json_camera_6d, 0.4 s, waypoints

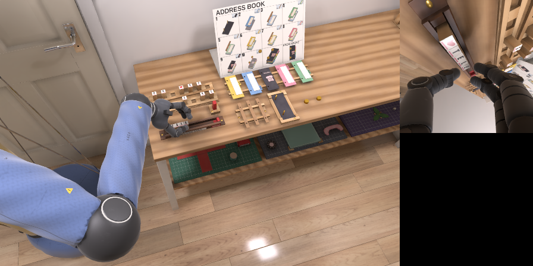R -59 -46 1182, 62 18 76, 9 -98 15, 23, tips 0 -24 176, 15 24 179, -15 19 177. Base. Camera 1067, -2 -51 -86
{"arm": {"position": [-0.059, -0.046, 1.182], "rotation": [-0.778, 0.028, 0.628, 0.089, -0.984, 0.154], "gripper": 0.023, "thumb": [0.000, -0.024, 0.176], "index": [0.015, 0.024, 0.179], "middle": [-0.015, 0.019, 0.177]}, "base": [0.000, 0.000, 0.000]}

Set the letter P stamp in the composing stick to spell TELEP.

{"arm": {"position": [-0.043, -0.120, 1.187], "rotation": [-0.782, 0.051, 0.622, 0.074, -0.982, 0.173], "gripper": 0.032, "thumb": [0.000, -0.028, 0.177], "index": [0.015, 0.027, 0.179], "middle": [-0.015, 0.026, 0.178]}, "base": [0.000, 0.000, 0.000]}
